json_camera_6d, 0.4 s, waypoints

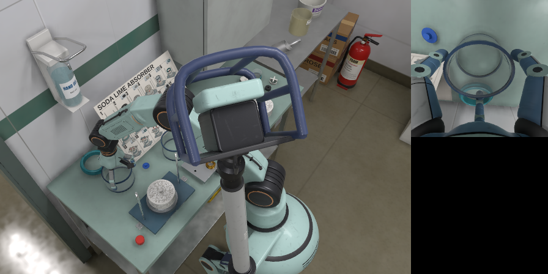R -351 138 1413, -1 60 80, -86 41 -31, 121, tips 0 -69 147, 60 35 147, -57 34 146. Base. Camera 1283, 0 -60 -80
{"arm": {"position": [-0.351, 0.138, 1.413], "rotation": [0.513, 0.692, -0.509, -0.859, 0.407, -0.311], "gripper": 0.121, "thumb": [0.000, -0.069, 0.147], "index": [0.060, 0.035, 0.147], "middle": [-0.057, 0.034, 0.146]}, "base": [0.000, 0.000, 0.000]}

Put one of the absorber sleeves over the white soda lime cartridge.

{"arm": {"position": [-0.350, 0.138, 1.413], "rotation": [0.523, 0.689, -0.502, -0.852, 0.417, -0.315], "gripper": 0.098, "thumb": [0.000, -0.048, 0.148], "index": [0.033, 0.019, 0.147], "middle": [-0.031, 0.018, 0.146]}, "base": [-0.001, 0.000, 0.000]}
